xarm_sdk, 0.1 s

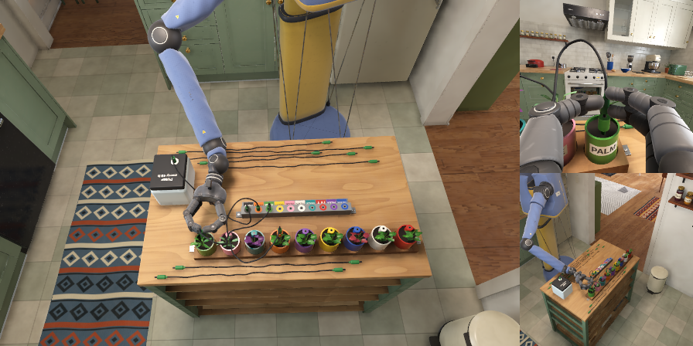R 781 -845 1017, 86 -50 3, -50 -86 1, 2, tips 0 -15 160, 15 7 163, -15 13 161. Base. Camera 1235 -768 2071, -48 15 -87, 37 93 -4
arm.set_servo_cartesian([781.4, -844.7, 1017.2, 11.1, -88.2, 138.7])
arm.set_gripper_position(14)
arm.move_thumb(0.0, -15.0, 159.9)
arm.move_index(15.2, 7.3, 162.6)
arm.move_middle(-15.2, 12.6, 160.6)
base.move(0.0, 0.0, 0.0)

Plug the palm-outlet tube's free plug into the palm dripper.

arm.set_servo_cartesian([780.8, -844.4, 1013.0, 12.3, -88.3, 137.5])
arm.set_gripper_position(0)
arm.move_thumb(0.0, 9.9, 141.8)
arm.move_index(15.2, -14.8, 147.1)
arm.move_middle(-15.2, -7.2, 148.5)
